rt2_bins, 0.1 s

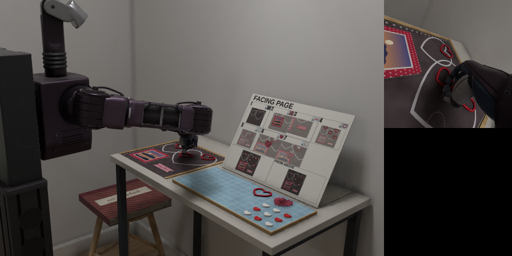R 571 11 15, 0 0 -100, 83 56 1, 0, tips 15 31 90, 17 47 90, 5 36 60, -8 34 53, -18 33 47. Base. Camera -481 -1122 564, 67 69 -27, 72 -69 1

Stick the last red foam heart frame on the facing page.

0 125 115 133 128 128 128 226 128 128 127 128 128 128 128 128 128 128 128 128 128 128 128 128 128 128
